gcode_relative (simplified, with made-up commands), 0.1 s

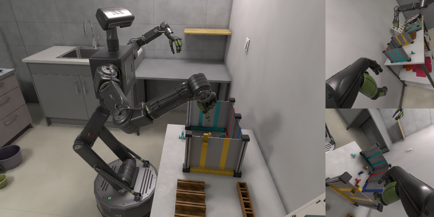R 526 -351 325, 37 3 -93, -2 100 2, 14, tips 15 26 124, 15 68 126, 7 43 74, -10 40 66, -22 39 59. L 341 425 387, 22 -26 -94, -60 72 -35, 44, tips 15 -17 124, 23 -76 125, 6 -76 125, -10 -40 66, -21 -39 60. Base. Camera 427 -1115 793, -10 86 -50, 99 12 0

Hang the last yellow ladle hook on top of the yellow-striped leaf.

T1 G91 G1 X3.3 Y12.3 Z-11.2 A0.0 B0.0 C1.3 S21.2
T2 G91 G1 X0.0 Y0.0 Z0.0 A0.0 B0.0 C0.0 S44.8
